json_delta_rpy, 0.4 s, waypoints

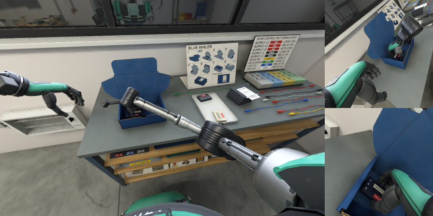R 549 53 35, -1 -1 -100, 100 3 -1, 46, tips 15 13 124, 21 75 125, 4 74 125, -13 73 122, -27 70 109. L 475 263 188, -7 -11 -99, -82 57 0, 50, tips 15 -15 125, 21 -80 125, 4 -80 125, -12 -80 122, -27 -82 109. Base. Head -12 41. Camera 116 -17 497, 68 -15 -72, -20 -98 2

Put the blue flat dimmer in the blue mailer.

{"right": {"position": {"x": -0.5, "y": 0.3, "z": -17.0}, "rotation": {"roll": -0.1, "pitch": 0.0, "yaw": 0.0}, "grip": 0.33, "thumb": {"thumb_x": 0.4, "thumb_y": 24.7, "thumb_z": -4.5}, "index": {"index_x": -0.3, "index_y": -14.0, "index_z": -3.0}, "middle": {"middle_x": 0.0, "middle_y": -6.2, "middle_z": -2.1}, "ring": {"ring_x": 0.3, "ring_y": -2.9, "ring_z": -0.6}, "little": {"little_x": 0.0, "little_y": -0.2, "little_z": 0.0}}, "left": {"position": {"x": -0.2, "y": 0.3, "z": -0.1}, "thumb": {"thumb_x": -0.1, "thumb_y": 0.1, "thumb_z": 0.0}, "middle": {"middle_x": -0.1, "middle_y": -0.4, "middle_z": -0.1}, "ring": {"ring_x": 0.0, "ring_y": 0.2, "ring_z": 0.0}, "little": {"little_x": -0.1, "little_y": -0.5, "little_z": 0.2}}, "base": {"forward": -0.1, "left": 0.1, "turn_left": 0.0}}
